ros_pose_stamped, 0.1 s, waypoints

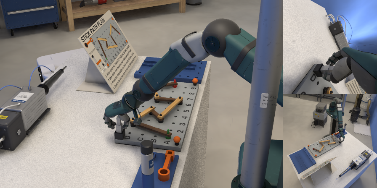R 365 634 975, 36 2 -93, 0 100 3, 28, tips 15 25 124, 23 69 125, 7 68 125. Base. Camera -763 225 1774, 84 24 -49, 25 -97 -4
pose: {position: {x: 0.3647, y: 0.6344, z: 0.9751}, orientation: {x: 0.004, y: 0.983, z: 0.013, w: 0.186}}
gripper: {position: 0.0283}
thumb: {thumb_x: 0.0148, thumb_y: 0.0253, thumb_z: 0.1238}
index: {index_x: 0.0233, index_y: 0.0686, index_z: 0.1252}
middle: {middle_x: 0.0067, middle_y: 0.0685, middle_z: 0.1251}
base: {forward: 0.0000, left: 0.0000, turn_left: 0.000}

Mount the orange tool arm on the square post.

pose: {position: {x: 0.3647, y: 0.6343, z: 0.9809}, orientation: {x: 0.002, y: 0.983, z: 0.014, w: 0.185}}
gripper: {position: 0.0293}
thumb: {thumb_x: 0.0149, thumb_y: 0.0248, thumb_z: 0.1239}
index: {index_x: 0.0234, index_y: 0.0691, index_z: 0.1252}
middle: {middle_x: 0.0067, middle_y: 0.0689, middle_z: 0.1251}
base: {forward: 0.0003, left: 0.0000, turn_left: 0.001}
